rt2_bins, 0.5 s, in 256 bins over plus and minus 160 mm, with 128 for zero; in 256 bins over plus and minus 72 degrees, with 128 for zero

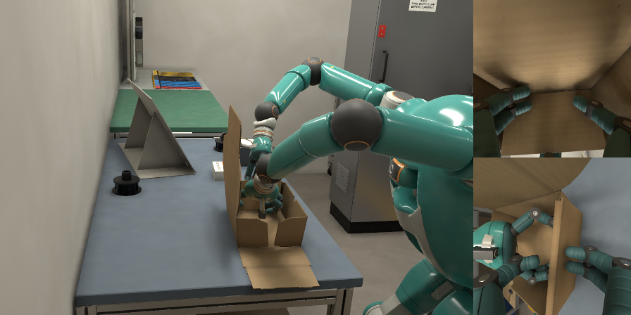R 519 -110 71, 17 61 -77, 18 -79 -58, 35, tips 0 -25 130, 12 26 131, -12 27 131. L 521 -90 24, 4 -69 -72, 99 -4 10, 61, tips 0 39 137, 12 -39 138, -12 -38 139. Base. Camera 696 1137 566, -9 -95 -31, -100 8 5

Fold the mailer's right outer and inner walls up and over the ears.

0 128 135 126 128 128 128 190 128 128 128 128 126 127 128 126 127 129 121 141 128 128 128 140 128 127 128 128 131 127 128 128 127 128 128 128
